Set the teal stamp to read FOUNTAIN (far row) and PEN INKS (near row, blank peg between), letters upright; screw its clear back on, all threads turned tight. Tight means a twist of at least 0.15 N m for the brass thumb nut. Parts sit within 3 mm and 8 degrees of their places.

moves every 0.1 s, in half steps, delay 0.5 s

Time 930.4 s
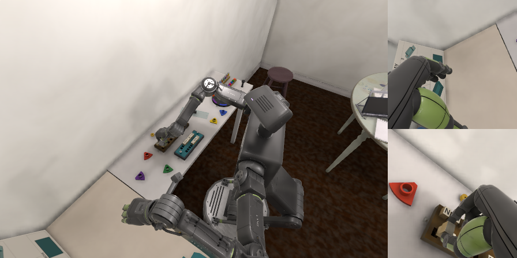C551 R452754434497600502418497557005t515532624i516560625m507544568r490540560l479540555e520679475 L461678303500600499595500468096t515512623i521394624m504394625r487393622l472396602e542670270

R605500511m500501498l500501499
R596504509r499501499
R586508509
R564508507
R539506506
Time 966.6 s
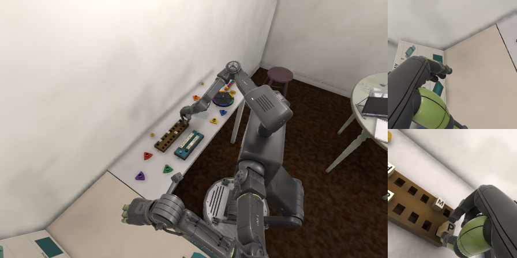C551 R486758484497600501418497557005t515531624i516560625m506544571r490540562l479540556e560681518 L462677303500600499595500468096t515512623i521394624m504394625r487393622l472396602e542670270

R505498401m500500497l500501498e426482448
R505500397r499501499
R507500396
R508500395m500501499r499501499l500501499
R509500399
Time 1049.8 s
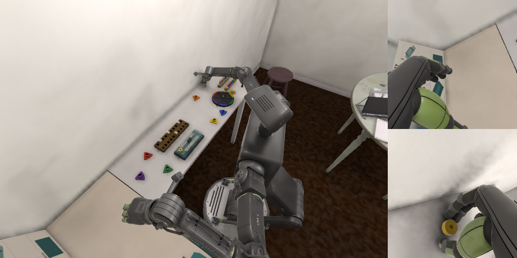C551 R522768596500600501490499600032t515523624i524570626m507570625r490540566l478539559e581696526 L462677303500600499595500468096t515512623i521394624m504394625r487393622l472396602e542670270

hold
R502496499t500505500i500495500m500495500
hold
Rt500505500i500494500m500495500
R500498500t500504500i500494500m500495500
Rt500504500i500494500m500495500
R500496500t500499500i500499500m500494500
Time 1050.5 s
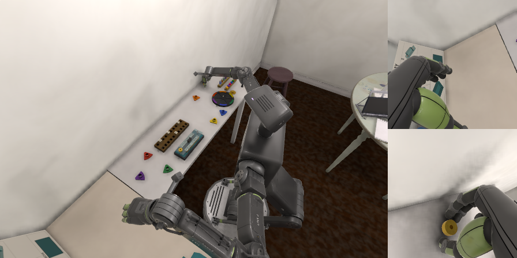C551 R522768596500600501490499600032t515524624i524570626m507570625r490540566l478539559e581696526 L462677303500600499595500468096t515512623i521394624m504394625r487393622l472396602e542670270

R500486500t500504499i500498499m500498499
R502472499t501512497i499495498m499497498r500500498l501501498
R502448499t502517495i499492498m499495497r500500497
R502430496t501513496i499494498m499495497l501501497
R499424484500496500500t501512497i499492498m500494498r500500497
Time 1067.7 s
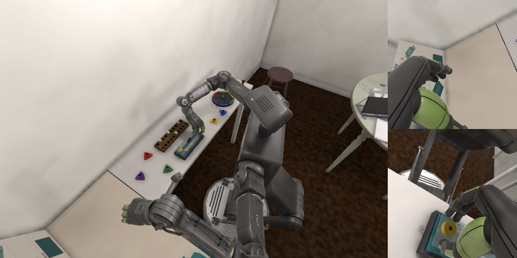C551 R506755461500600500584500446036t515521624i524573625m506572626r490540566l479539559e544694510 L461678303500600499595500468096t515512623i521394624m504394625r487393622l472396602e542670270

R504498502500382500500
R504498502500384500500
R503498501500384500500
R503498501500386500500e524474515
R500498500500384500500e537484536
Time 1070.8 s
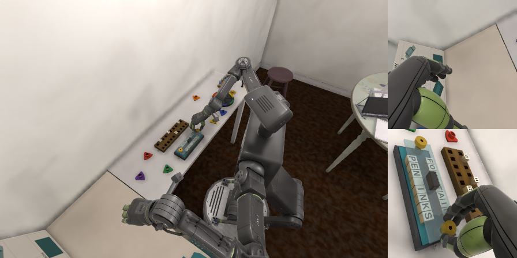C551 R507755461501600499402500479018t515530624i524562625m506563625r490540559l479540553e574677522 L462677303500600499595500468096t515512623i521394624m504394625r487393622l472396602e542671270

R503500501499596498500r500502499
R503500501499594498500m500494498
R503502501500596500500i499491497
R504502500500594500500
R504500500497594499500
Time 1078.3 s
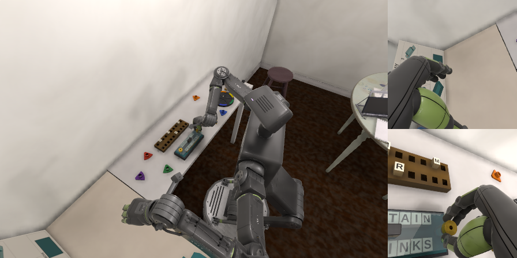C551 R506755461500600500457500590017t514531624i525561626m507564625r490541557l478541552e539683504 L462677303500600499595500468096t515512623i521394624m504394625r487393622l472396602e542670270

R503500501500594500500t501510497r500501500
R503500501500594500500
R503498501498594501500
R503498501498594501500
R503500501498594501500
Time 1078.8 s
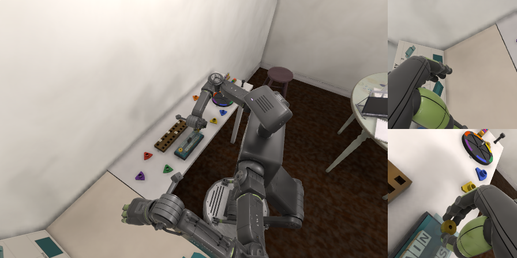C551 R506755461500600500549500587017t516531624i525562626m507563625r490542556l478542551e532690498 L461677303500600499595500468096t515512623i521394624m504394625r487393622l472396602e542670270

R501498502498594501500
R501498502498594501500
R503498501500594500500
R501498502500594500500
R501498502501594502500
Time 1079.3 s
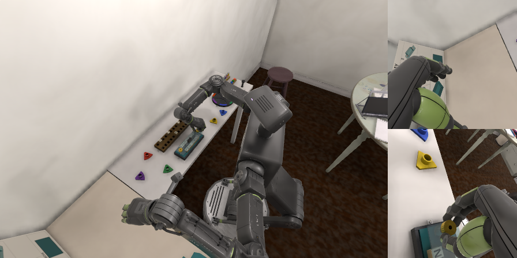C551 R506755461500600501598500518017t516530624i525562625m506562624r490543556l478542551e534695501 L461677303500600499595500468096t515512623i521394624m504394625r487393622l472396602e542670270

R502498503501594502500
R502498503500592500500t501510497i498493498m500498499
R502498503500584500500t500504499i499497499m500499500
R501498502498574501500t501499500i500501500m500501500
R501498502498548501500t501497500i500503500m500502500
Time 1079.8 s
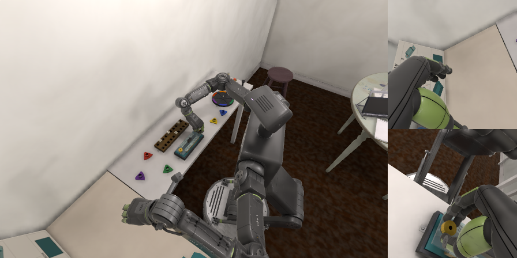C551 R506755461501600501577500436016t515530624i524561625m506562624r490543556l478542551e546697511 L462677303500600499595500468096t515512623i521394624m504394625r487393622l472396602e542671270

Rt501495500i500505500m500504500
Rt501492500i500510500m500508500r500498503l501498502
R501498502501500502500t500494501i500508500m500506501r500497504l501497503
Ri500504500r500498506l500498505
R503500501500500500500r500500504
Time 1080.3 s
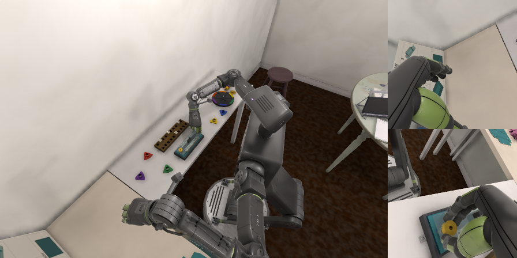C551 R506755461502600501507501400018t514530624i524562625m506563625r490543556l478542551e564697521 L462677303500600499595500468096t515512623i521394624m504394625r487393622l472396602e542671270

R501500502500498500500i499500500m501501500r500500503l500500502
R501500502500472500500r500500502l501500502
R502498499500440500500r500500502
R502500499500410500500r500500502l501500502
R500500500500392500500r500500502l500500502
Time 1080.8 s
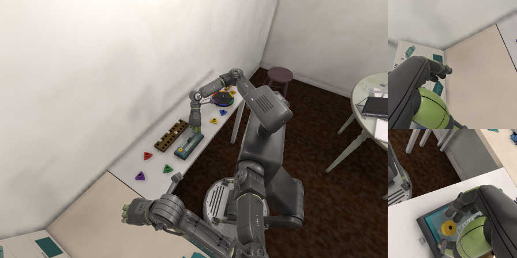C551 R506755461501600501498501400035t515522624i524572625m506571625r490540560l479539554e566697522 L462677303500600499595500468096t515512623i521394624m504394625r487393622l472396602e542671270

R502500499502386499500e412494448
R502498499502384499500r500500501
R502498499501384502500e428486444
R502498499501382502500e441450445
R503498501503382501500e446414438
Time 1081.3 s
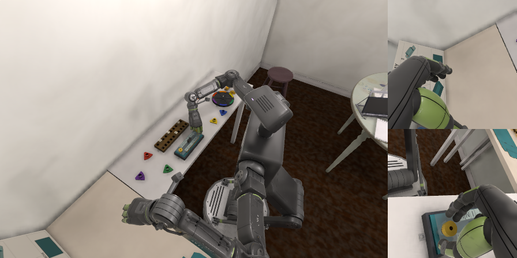C551 R507755461500600501537501407036t515521625i523572625m507572626r490540564l479539558e557698518 L462677303500600499595500468096t515512623i521394624m504394625r487393622l472396602e542671270

R504498502503384501500e461414444
R503498501502384499500e473432451
R503500501500384500500e486454466
R503498501500384500500
R503498501500384500500
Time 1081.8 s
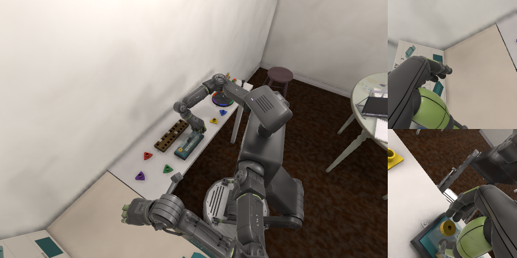C551 R506756461499600500597501478036t515521625i523572625m507572626r490540566l478539559e537693504 L461677303500600499595500468096t515512623i521394624m504394625r487393622l472396602e542670270

R503498501500384500500e517474508
R501498502500384500500
R501498502501384502500
R501498502501384502500
R501498502501386502500
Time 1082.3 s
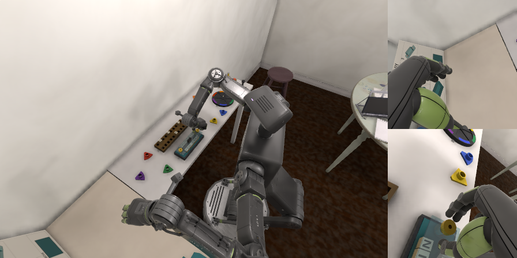C551 R506755461498600500556501583036t515521625i523572625m507572626r490540566l478539559e531677494 L462678303500600499595500468096t515512623i521394624m504394625r487393622l472396602e542670270

R501498502503384501500t500504500i500496500m500496500
R502498503502384499500t500506500i500495500m500494500
R500498504500384500500i500495500
R499498503500394500500t500505500i500495500m500494500e609528558
R499498503501412502500t500505500i500495500m500494500e584536541
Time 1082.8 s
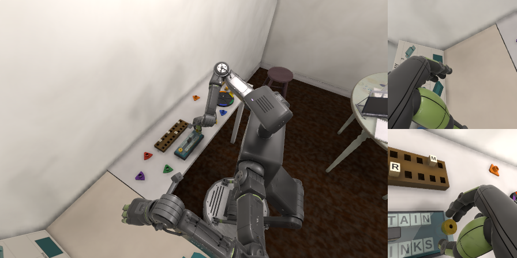C551 R507756461500600498453501588036t515521625i523572625m507572626r490540566l478539559e541672502 L462677303500600499595500468096t515512623i521394624m504394625r487393622l472396602e542670270

R498498504499444503500t500505500i500495500m500499500
Rt500505500i500499500m500501499
Rt500504499i500498499m500497499
Rt500508497i500496498m499493498r500500498l501501498
Rt500506498i500496499m500494499r500500497
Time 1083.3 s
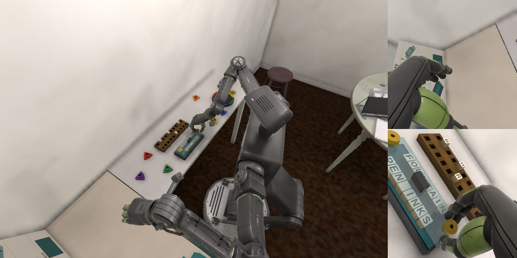C551 R507756460502600499400502503024t515527625i523566626m507567626r490540566l478539559e568674519 L462677303500600500595500468096t515512623i521394624m504394625r487393622l472396602e542671270

R501498502500524500500t500508497l501500497
R501498502500552500500t500509497i499496499r500500497l500500498
R500498500500574500500m499495498r500500497l500500498
R500498500500588500500t501509498r500500497l501500498
R499498498498594501500t502510498i499496499m499494498r500500497l501501498
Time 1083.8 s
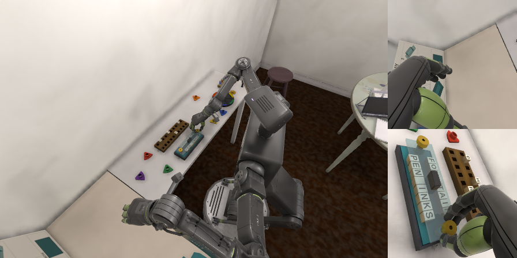C551 R507755460501600499402500478018t515530625i524563625m506564626r490540565l479539559e574677522 L462677303500600499595500468096t515512623i521394624m504394625r487393622l472396602e542671270

R500498500498594501500t502512497i499495499l500501498
R502498499500596500500t503514496i499494498m500493497r500501497l500500498
R502498499500594500500l500500498
R502500499500594500500l500501498
R503500501498594501500r499501499
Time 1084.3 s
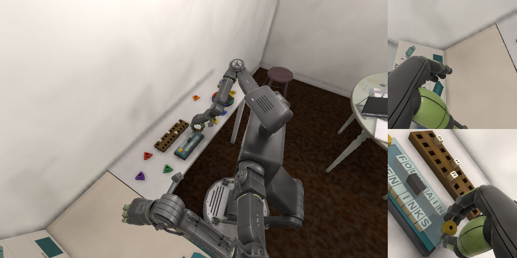C551 R507756461501600499404501528017t514531624i524563625m506563626r490540561l479539555e562679518 L462677303500600499595500468096t515512623i521394624m504394625r487393622l472396602e542671270

R503498501497596499500
R503498501499594498500
R503500501499596498500t502510497r500501499l500501499
R503500501500594500500t501512496
R504498500500594500500r500501499
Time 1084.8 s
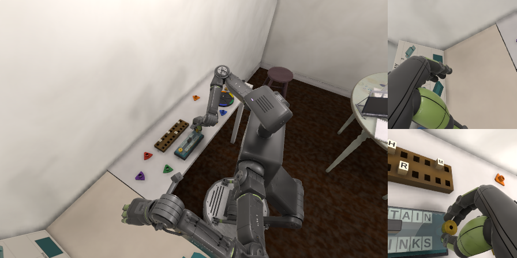C551 R506755461499600500459500591017t515531624i524563625m506563625r490541557l479540552e540682504 L461677303500600499595500468096t515512623i521394624m504394625r487393622l472396602e542671270

R504498500498594501500
R503498501498594501500t501511497m500494498
R504500502498594501500t501512496m500493497
R503500501498592501500
R503498501498594501500t500513496m500494498
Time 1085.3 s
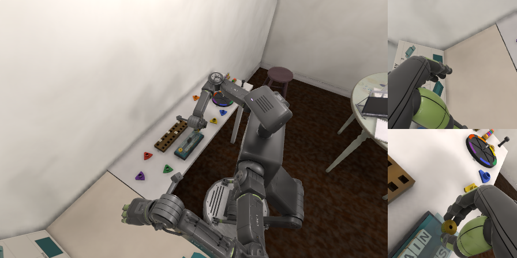C551 R506755461499600501545500589017t516531624i524563625m506563625r490542556l478542551e532688498 L461677303500600499595500468096t515512623i521394624m504394625r487393622l472396602e542670270

R503498501498594501500
R502498503500594500500
R502498503500592500500
R501498502498594501500
R503498501498594501500t501510498i499496499m500496498
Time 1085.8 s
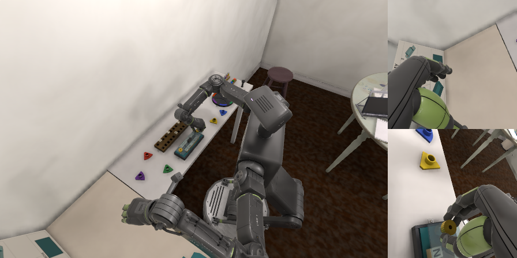C551 R506756461499600502597500523017t516531624i524563625m506562625r490543556l478542551e534693500 L461677303500600499595500468096t515512623i521394624m504394625r487393622l472396602e542671270

R504498502498594501500t501509498
R501498502500594500500
R501498502500588500500t500505499i500498500m500498500
R501498502498578501500t500500499i500499500m500499500
R501498502498556501500t500498500i500502500m500502500
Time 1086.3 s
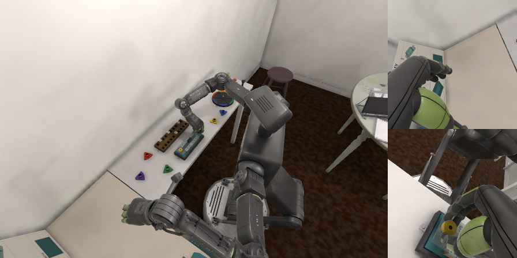C551 R506756461501600502585500448017t515531624i524562625m506562625r490543556l478542551e544696510 L462677303500600499595500468096t515512623i521394624m504394625r487393622l472396602e542671270

R501498502500528500500t501496500i500504500m500504500
Rt501492500i500509500m500509500r500499502l500499501
Rr500497503l501497503
Rt500496500m500504500r500498506l500498504
R501498502500494500500m500501500r500499504l501499506
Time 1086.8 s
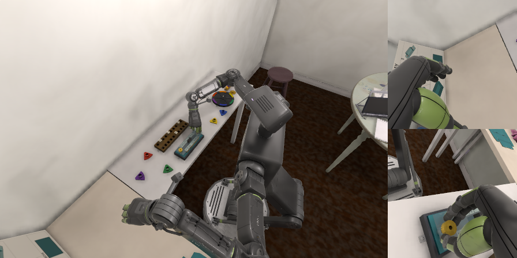C551 R506756461502600500510500401018t515530624i524563625m507563626r490543556l478542551e562696521 L462677303500600499595500468096t515512623i521394624m504394625r487393622l472396602e542671270

R503498501500466500500r500500503l501499505
R503500501500432500500r500500502
R502500499500406500500r500500502l500500502
R500500500500392500500r500500502e415496453
R502498499500384500500r500500502l500500501
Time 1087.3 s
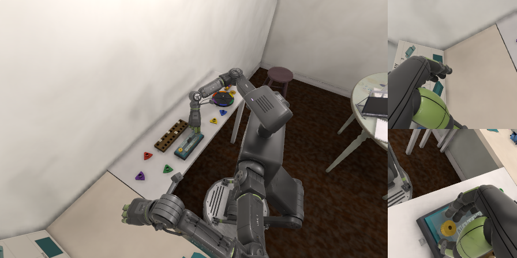C551 R506755461502600500498500400035t515522624i524571625m507572626r490541558l478540553e565696522 L462677303500600499595500468096t515512623i521394624m504394625r487393622l472396602e542671270

R502498499501382502500r500500502
R502498499501384502500r500500502e434484445
R503498501503382501500e440442441
R503498501503382501500e450412437
R503498501502382499500e463422443
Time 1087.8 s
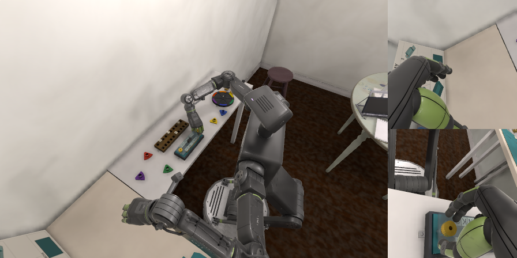C551 R506756461501600501559500419036t515521624i524572625m507572626r490540564l478539559e550697515 L462677303500600499595500468096t515512623i521394624m504394625r487393622l472396602e542671270

R503498501500384500500
R504498502500384500500
R504498502500384500500
R503498501500384500500
R501498502501384502500
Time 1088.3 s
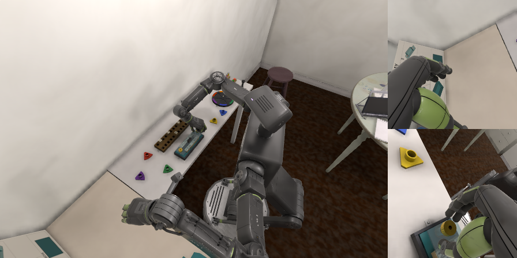C551 R506756461499600502599501515036t515521624i524572625m507572626r490540566l479539559e533686499 L461678303500600499595500468096t515512623i521394624m504394625r487393622l472396602e542671270

R501498502501384502500
R501498502503386501500
R501498502502386499500
R501498502500384500500e579484561
R502498503500384500500t500505500i500495500m500494500
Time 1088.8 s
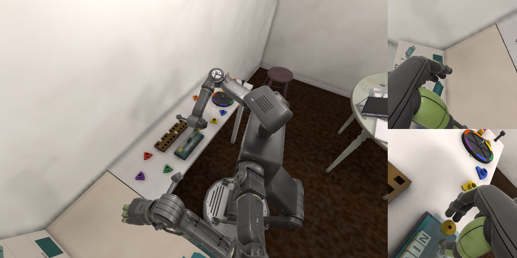C551 R507755461498600500533501595036t515521624i524572625m507572626r490540566l479539559e532678495 L462677303500600499595500468096t515512623i521394624m504394625r487393622l472396602e542670270

R502498503501384502500
R500498504501386502500i500495500m500494500
R500498504500400500500t500504500i500495500m500494500e601526547
R499498503500418500500t500504500i500495500m500499500e575530532
R498498504498450501500t500504500i500495500
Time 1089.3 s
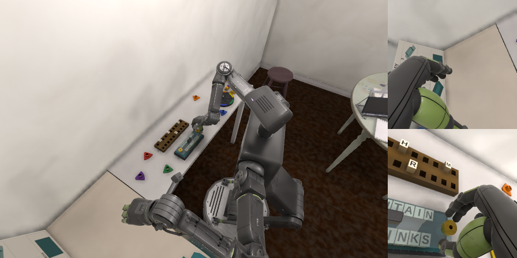C551 R507756461500600499432501573036t515521624i524572625m507572626r490540566l479539559e546674507 L462677303500600500595500468096t515512623i521394624m504394625r487393622l472396602e542670270

R499498503498482501500t499504500i499500500
Rt499504500
Rt500502499i499496499m500497499
R499500503500504500500t501506498i500493498m499495498r500500498l500500499
R499500503501526502500t501509497i500491498m499493498r500500497l501500497
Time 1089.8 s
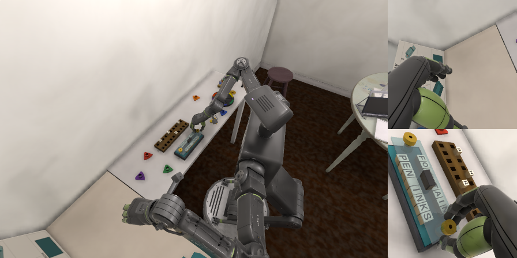C551 R507756461501600499401501486022t516528624i524565626m507565626r490540566l479539559e573678522 L462677303500600499595500468096t515512623i521394624m504394625r487393622l472396602e542671270

R501500502503552501500i499493498m500495498
R502498499503572501500r500500497l501501497
R500498500500584500500m500497499r500500497
R499500498498590501500t502509498m500496499l501501498
R500500500498592501500t503511497i499493498r500500497l500500498
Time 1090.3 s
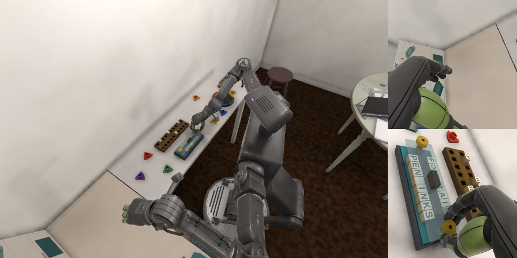C551 R507756461501600498402500479019t515530624i524564626m506564625r490540566l478539559e575679522 L462677303500600499595500468096t515512623i521394624m504394625r487393622l472396602e542671270

R502498499498590501500t503513496m500495498l500500498
R502500499500588500500i499493498r500501497l500500498
R502500499500582500500m499494498l500501498
R503498501499574498500i498492498r500501498
R501498502497566499500r500501498
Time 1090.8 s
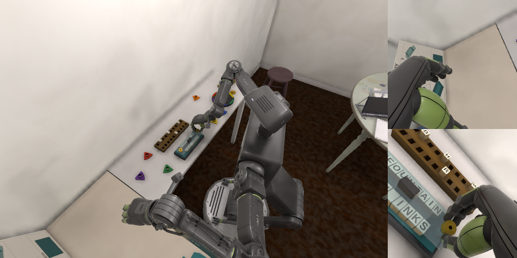C551 R507756461500600500410500543017t514531624i524562625m506563625r490540561l479540555e557680516 L462677303500600499595500468096t515512623i521394624m504394625r487393622l472396602e542671270

R503500501499560498500
R503500501500558500500r499501499l500501499
R503500501500558500500
R503500501498558501500
R503500501497558499500
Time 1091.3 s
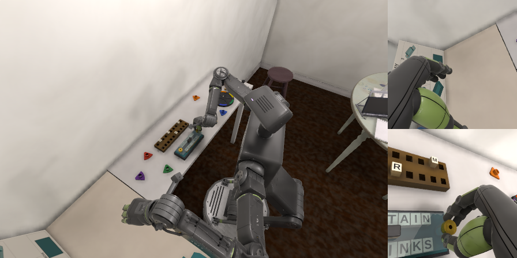C551 R507756461499600500460499592016t514532624i524562625m506563625r490541558l479540552e539683504 L462677303500600499595500468096t515512623i521394624m504394625r487393622l472396602e542671270

R503498501499558498500
R503500501500558500500
R503500501500556500500
R503498501498556501500
R503500501498558501500
